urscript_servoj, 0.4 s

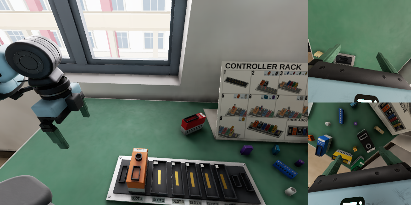R joints 134 46 -88 68 -86 103 -55, 612 -383 169, -1 0 -100, 98 -22 -1, 110. L joints -20 99 70 131 106 -98 -19, 365 359 143, 1 -1 -100, 93 36 0, 110. Torso joints 322. Base. Camera 220 37 436, 73 34 -60, 42 -91 0
servoj([2.3465, 0.8029, -1.5338, 1.1902, -1.5059, 1.8008, -0.9565]) # right
rq_move(0) # right
servoj([-0.3434, 1.7339, 1.2163, 2.2875, 1.8415, -1.7141, -0.3235]) # left
rq_move(1) # left
set_torso([0.322])
set_base([0.000, 0.000, 0.0000])

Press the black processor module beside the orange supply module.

servoj([2.3581, 0.7503, -1.5971, 1.0847, -1.4912, 1.7500, -0.5538]) # right
servoj([-0.3393, 1.7350, 1.2198, 2.2863, 1.8455, -1.7179, -0.3221]) # left
set_torso([0.320])
